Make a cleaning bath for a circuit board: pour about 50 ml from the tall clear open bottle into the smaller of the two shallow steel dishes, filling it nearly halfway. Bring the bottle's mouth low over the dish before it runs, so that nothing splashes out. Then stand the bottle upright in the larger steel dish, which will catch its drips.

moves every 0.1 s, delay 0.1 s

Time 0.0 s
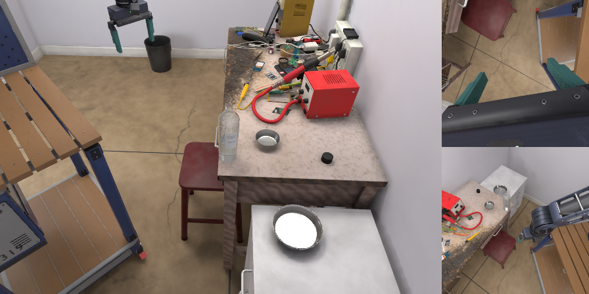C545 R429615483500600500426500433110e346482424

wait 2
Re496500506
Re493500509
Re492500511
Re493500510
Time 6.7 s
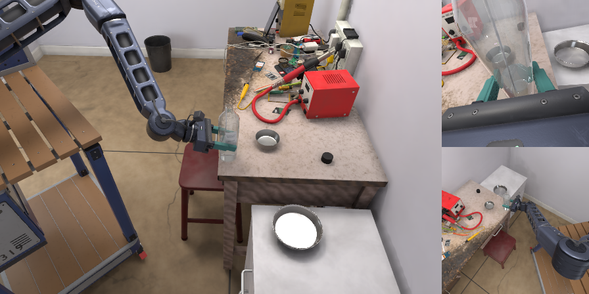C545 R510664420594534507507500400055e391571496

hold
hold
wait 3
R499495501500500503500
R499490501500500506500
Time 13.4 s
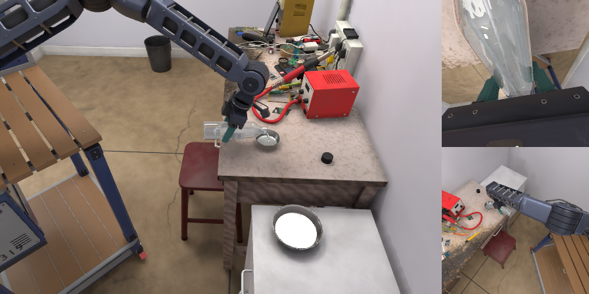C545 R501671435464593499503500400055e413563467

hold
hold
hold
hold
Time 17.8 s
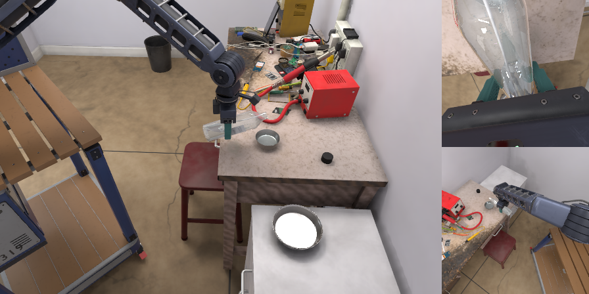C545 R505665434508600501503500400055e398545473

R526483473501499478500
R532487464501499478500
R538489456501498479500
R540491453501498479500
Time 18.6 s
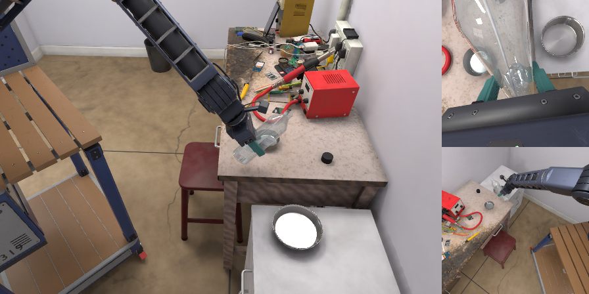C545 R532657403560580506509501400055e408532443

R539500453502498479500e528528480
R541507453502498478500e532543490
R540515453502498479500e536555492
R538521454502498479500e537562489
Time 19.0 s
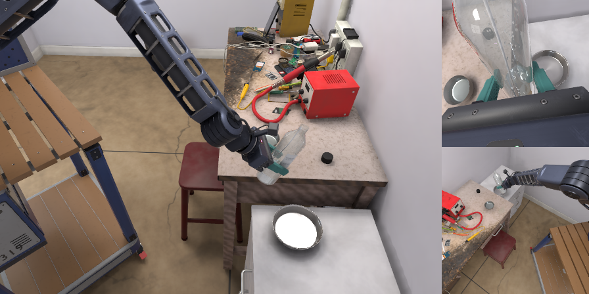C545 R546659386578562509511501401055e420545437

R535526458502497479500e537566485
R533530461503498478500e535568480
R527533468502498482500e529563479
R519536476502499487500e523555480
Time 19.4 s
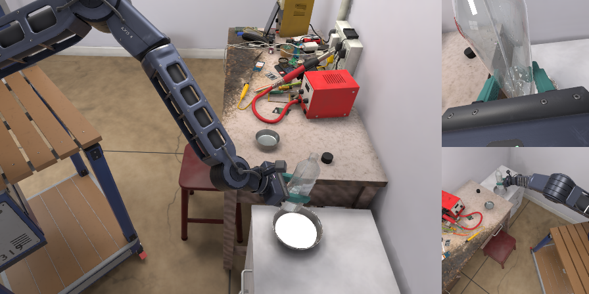C545 R557668372590542512513500401055e430563432

R511531487501499493500e515540487
R505525495
R501514499
hold
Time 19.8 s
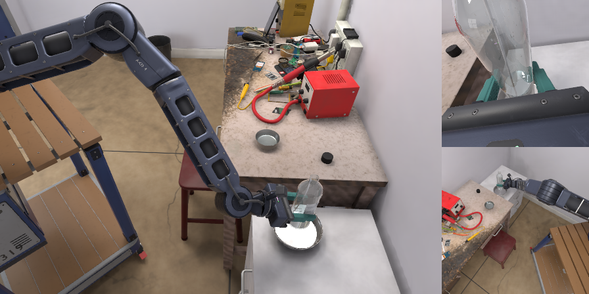C545 R561680368593534513514500401055e436580426

hold
hold
hold
hold
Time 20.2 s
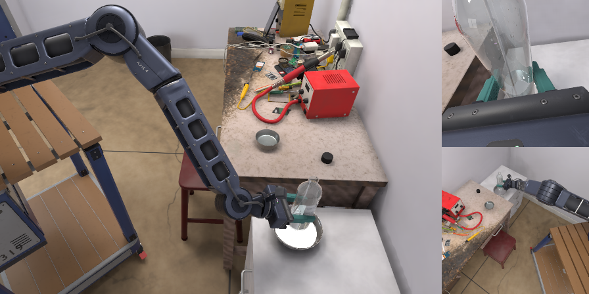C545 R561680368593534514514500401055e436580426

hold
R500506500
R500512500
R500519500
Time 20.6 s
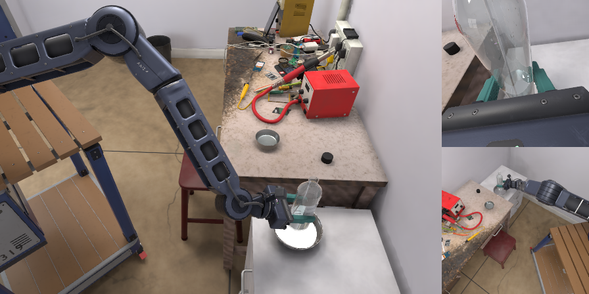C545 R561682368593534514514500401055e437582426

R500521500e504518499
R500519500e503518500
R499515500
R499509500
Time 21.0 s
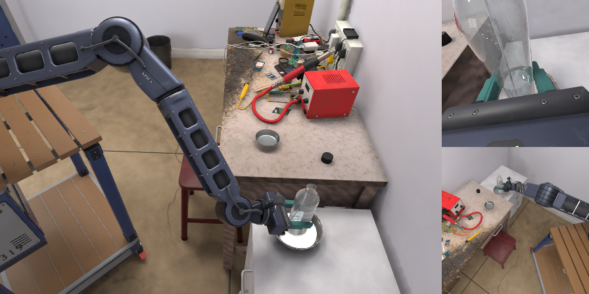C545 R561690368593534514514500401055e438588426

R500506500
hold
hold
R500500500
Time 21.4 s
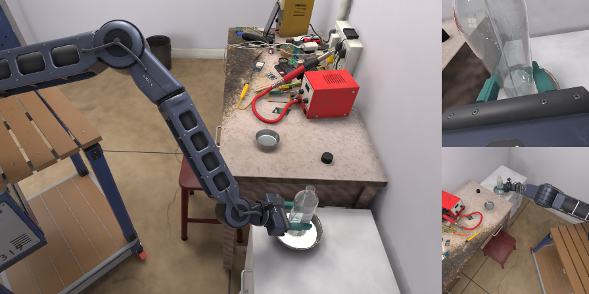C545 R561690368593534513514500401055e438588425

hold
hold
hold
hold
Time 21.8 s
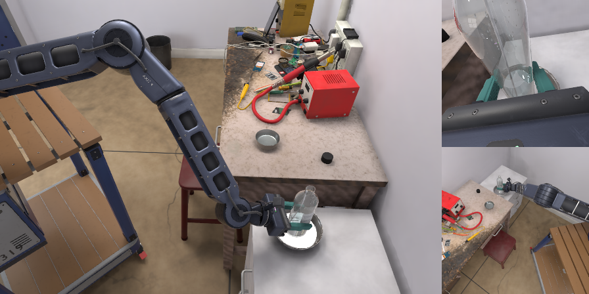C545 R561690368593534513514500401055e438588425

hold
hold
hold
R500499500500500500528
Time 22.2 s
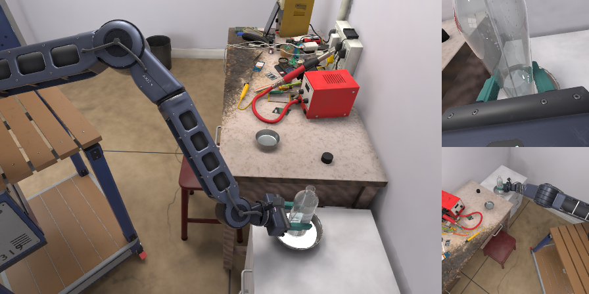C545 R561690368593534514514500401055e438588425

R500500500
hold
hold
hold
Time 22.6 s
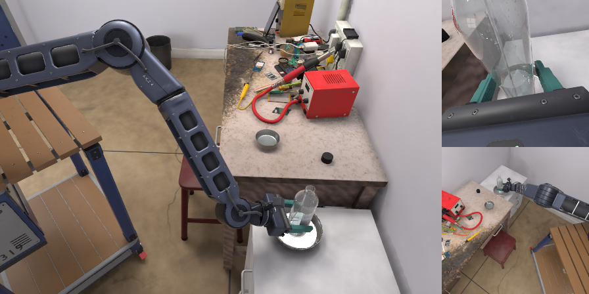C545 R561690368593534513514500401080e438588425

hold
R500499500500500500528
R495499499
R488499498
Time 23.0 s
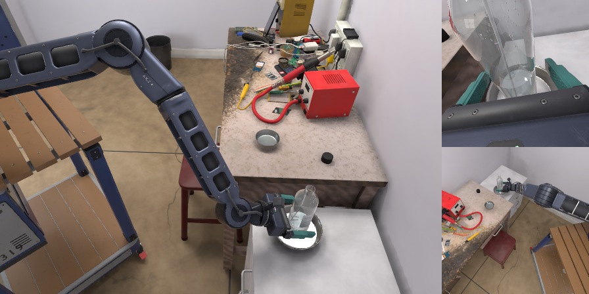C545 R561690368593534513514500401110e438588425

R476495496
R466489495e494481510
R458479494e491472512
R455471494e489465513
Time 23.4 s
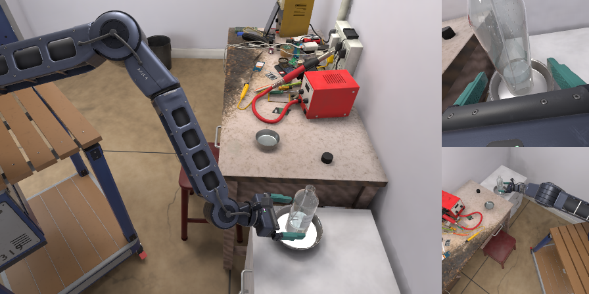C545 R549687366593534513514500401110e436581429

R458465493e487461510
R464464495e487462507
R474469496e489469505
R482475497e491477503
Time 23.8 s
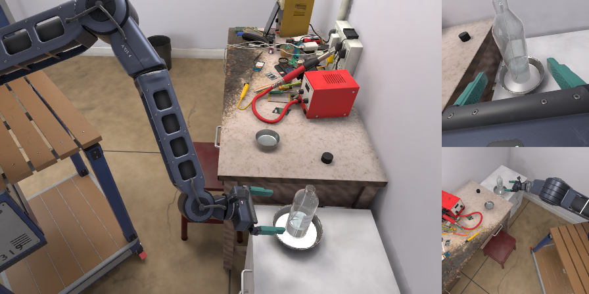C545 R535674364593534513514500401110e431567432

R490485498
hold
hold
hold
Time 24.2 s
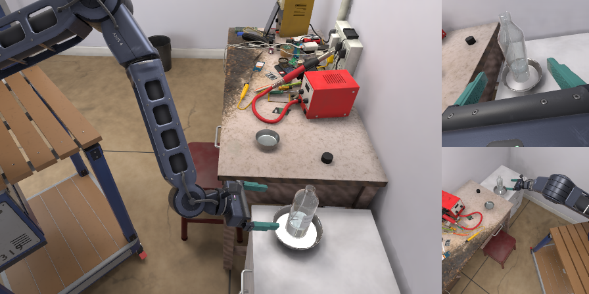C545 R533670363593534513514500401110e430563432

hold
hold
hold
hold
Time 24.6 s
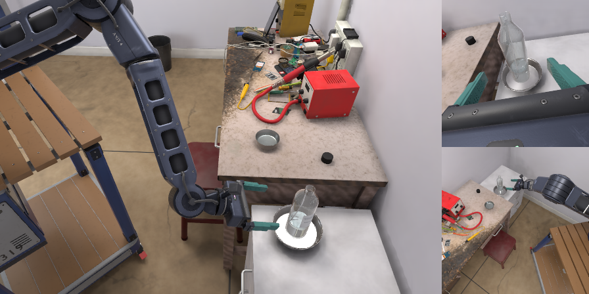C545 R533670363593534513514500401110e430564432

hold
hold
hold
hold
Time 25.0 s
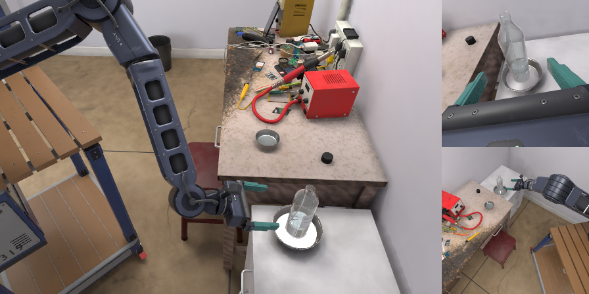C545 R533670363593534513514500401110e430564432

hold
hold
hold
hold
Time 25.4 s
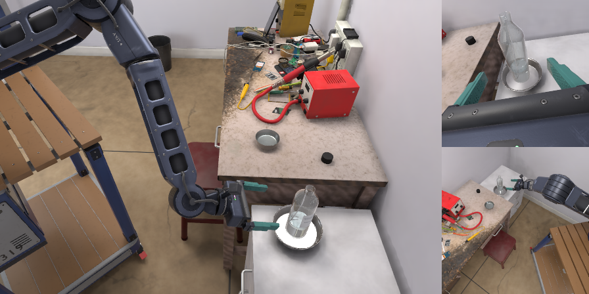C545 R533670363593534513514500401110e430564432

done
